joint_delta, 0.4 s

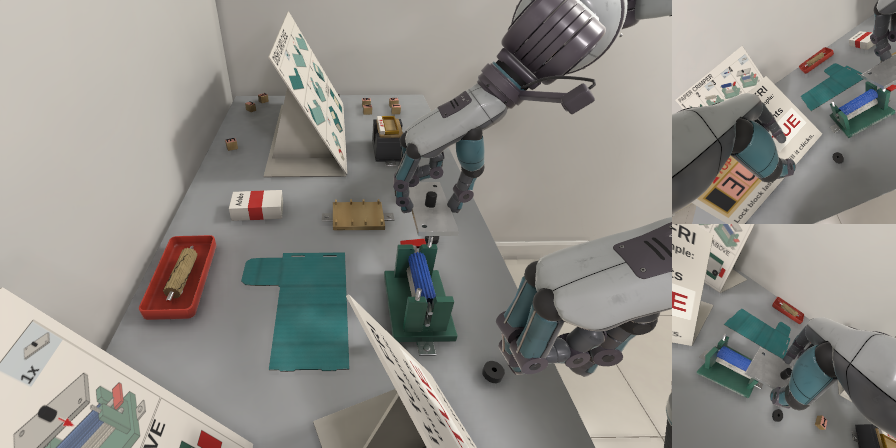R joints 95 28 -82 109 41 -75 61, 694 84 140, -1 0 -100, 93 36 -1, 32, tips 22 22 153, 22 92 155, 9 56 78. L joints 33 53 -12 140 28 -101 60, 542 323 163, 0 0 -100, -93 -36 0, 19, tips 21 -31 153, 22 -86 155, 9 -54 92. Torso joints 464. Camera 652 580 482, 28 -73 -63, -93 -36 -1

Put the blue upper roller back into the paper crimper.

R491409485455466475539485t501521496i503480496m500500500 L477512518506507511501499t500500500i500500500m500500500 T501
